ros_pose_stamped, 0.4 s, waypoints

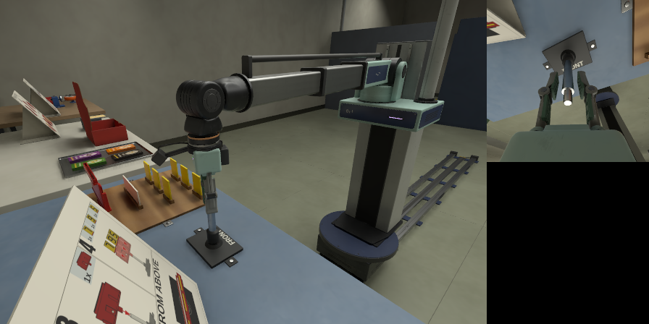R 1043 108 118, 0 0 -100, -39 -92 0, 34. Camera 1286 540 419, -57 -72 -39, -78 63 -3
pose: {position: {x: 1.0433, y: 0.1083, z: 0.1180}, orientation: {x: -0.981, y: 0.196, z: -0.001, w: 0.002}}
gripper: {position: 0.0339}

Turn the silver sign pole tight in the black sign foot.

pose: {position: {x: 1.0435, y: 0.1082, z: 0.1180}, orientation: {x: -0.931, y: -0.365, z: 0.000, w: -0.001}}
